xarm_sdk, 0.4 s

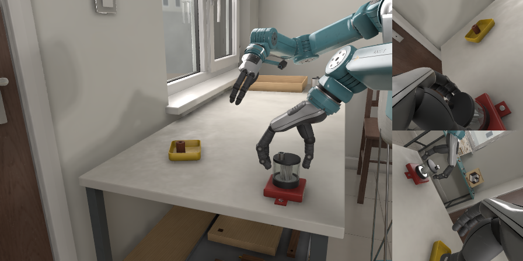R 541 -147 151, 42 9 -90, 26 94 21, 44, tips 15 17 124, 21 76 125, 4 77 125. L 473 127 72, 0 -1 -100, -98 21 0, 63, tips 15 -8 125, 21 -86 125, 4 -86 126. Base. Camera 659 758 350, 1 -95 -30, -100 1 -4
right.set_servo_cartesian([541.0, -146.9, 150.7, 166.6, 21.6, 159.3])
right.set_gripper_position(387)
right.move_thumb(14.5, 17.4, 124.4)
right.move_index(21.1, 75.8, 125.4)
right.move_middle(4.4, 76.5, 125.5)
left.set_servo_cartesian([472.9, 127.1, 72.0, 179.9, -0.3, -102.0])
left.set_gripper_position(557)
left.move_thumb(14.8, -8.0, 124.5)
left.move_index(21.4, -86.1, 125.4)
left.move_middle(3.8, -85.7, 125.8)
base.move(0.0, 0.0, 0.0)

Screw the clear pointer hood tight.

right.set_gripper_position(394)
right.move_thumb(14.6, 17.3, 124.4)
right.move_index(21.1, 75.7, 125.4)
right.move_middle(4.5, 76.7, 125.5)
left.set_servo_cartesian([471.8, 126.6, 71.1, 179.6, -0.3, -104.5])
left.set_gripper_position(338)
left.move_thumb(14.9, -14.6, 124.5)
left.move_index(21.4, -77.7, 125.4)
left.move_middle(3.8, -76.0, 125.8)
